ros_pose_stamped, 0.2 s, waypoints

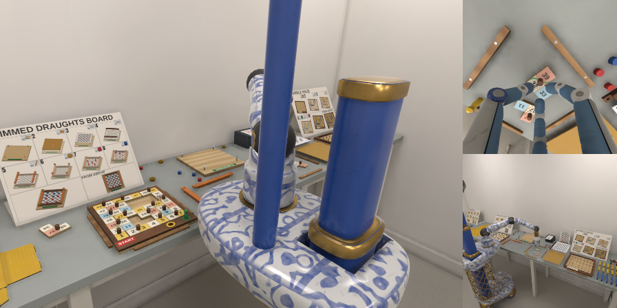R 415 -502 56, 0 -1 -100, 23 -97 1, 24, tips 0 -20 147, 17 10 146, -17 10 146. Base. Camera -388 562 542, 68 -64 -36, -67 -74 3
pose: {position: {x: 0.4152, y: -0.5022, z: 0.0561}, orientation: {x: 0.993, y: 0.116, z: -0.002, w: 0.003}}
gripper: {position: 0.0239}
thumb: {thumb_x: 0.0000, thumb_y: -0.0202, thumb_z: 0.1468}
index: {index_x: 0.0171, index_y: 0.0099, index_z: 0.1461}
middle: {middle_x: -0.0174, middle_y: 0.0098, middle_z: 0.1462}
base: {forward: 0.0000, left: 0.0000, turn_left: 0.000}

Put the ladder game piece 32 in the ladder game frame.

pose: {position: {x: 0.4184, y: -0.5003, z: 0.0403}, orientation: {x: 0.993, y: 0.116, z: -0.002, w: 0.004}}
gripper: {position: 0.0238}
thumb: {thumb_x: 0.0000, thumb_y: -0.0187, thumb_z: 0.1468}
index: {index_x: 0.0170, index_y: 0.0100, index_z: 0.1461}
middle: {middle_x: -0.0165, middle_y: 0.0093, middle_z: 0.1467}
base: {forward: -0.0001, left: -0.0001, turn_left: 0.000}
